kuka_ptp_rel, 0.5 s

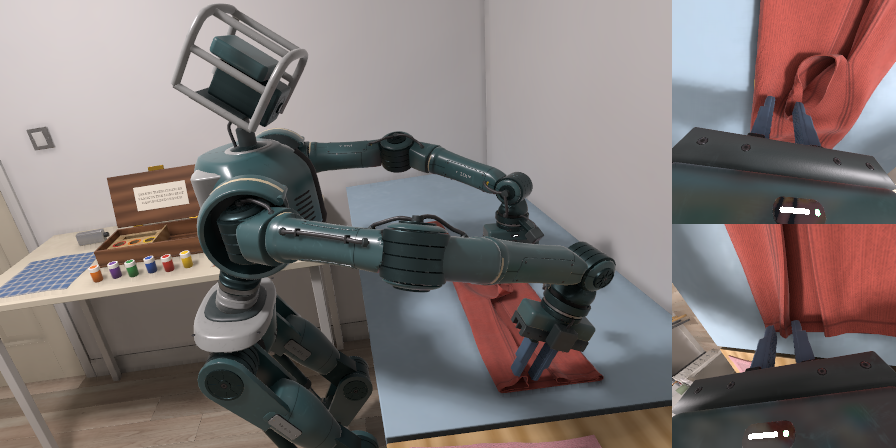R joints 94 38 -118 63 -66 92 -70, 487 -323 834, -42 0 -91, 91 -1 -42, 22. L joints 90 -5 -111 42 -72 79 -46, 565 -11 837, -6 0 -100, -100 1 6, 26. Torso joints 343. Base. Camera 241 -934 1408, -6 92 -39, 99 0 -15

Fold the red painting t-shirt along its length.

R: PTP_REL {A1 3.71, A2 6.98, A3 0.83, A4 12.64, A5 -9.12, A6 -14.56, A7 6.46}
R: GRIP(25.1)
L: PTP_REL {A1 0.20, A2 -2.21, A3 -0.12, A4 -5.43, A5 -1.39, A6 -0.99, A7 -2.62}
